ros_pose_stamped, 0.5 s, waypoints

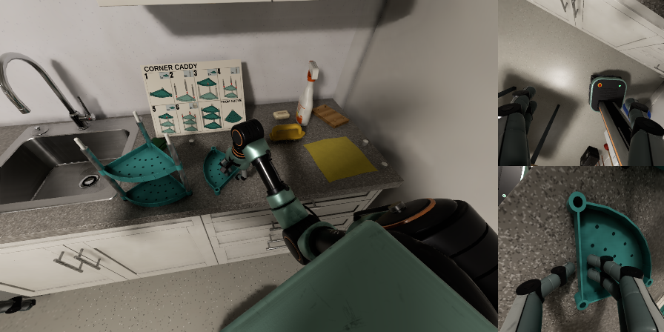R 554 -238 23, 28 12 -95, 87 38 30, 17, tips 0 -18 145, 12 17 146, -12 17 146. L 380 352 159, 0 0 -100, 0 -100 0, 126, tips 0 75 145, 12 -74 147, -12 -74 147. Base. Head -32 48. Camera 120 -41 594, 57 -35 -74, -53 -85 0
right_pose: {position: {x: 0.5536, y: -0.2382, z: 0.0234}, orientation: {x: 0.541, y: 0.827, z: 0.128, w: 0.084}}
right_gripper: {position: 0.0172}
right_thumb: {thumb_x: 0.0000, thumb_y: -0.0177, thumb_z: 0.1454}
right_index: {index_x: 0.0115, index_y: 0.0166, index_z: 0.1464}
right_middle: {middle_x: -0.0115, middle_y: 0.0166, middle_z: 0.1464}
left_pose: {position: {x: 0.3800, y: 0.3520, z: 0.1593}, orientation: {x: 1.000, y: 0.000, z: -0.001, w: 0.001}}
left_gripper: {position: 0.1261}
left_thumb: {thumb_x: 0.0000, thumb_y: 0.0751, thumb_z: 0.1454}
left_index: {index_x: 0.0115, index_y: -0.0741, index_z: 0.1465}
left_middle: {middle_x: -0.0115, middle_y: -0.0741, middle_z: 0.1465}
base: {forward: 0.0000, left: 0.0000, turn_left: 0.000}
head: {pan: -0.558, tilt: 0.837}

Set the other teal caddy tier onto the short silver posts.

right_pose: {position: {x: 0.5533, y: -0.2384, z: 0.0176}, orientation: {x: 0.542, y: 0.827, z: 0.128, w: 0.084}}
right_gripper: {position: 0.0078}
right_thumb: {thumb_x: 0.0000, thumb_y: -0.0131, thumb_z: 0.1451}
right_index: {index_x: 0.0115, index_y: 0.0116, index_z: 0.1464}
right_middle: {middle_x: -0.0115, middle_y: 0.0116, middle_z: 0.1464}
left_pose: {position: {x: 0.3798, y: 0.3523, z: 0.1593}, orientation: {x: 1.000, y: 0.000, z: -0.001, w: 0.001}}
base: {forward: -0.0001, left: 0.0001, turn_left: 0.000}
head: {pan: -0.556, tilt: 0.837}
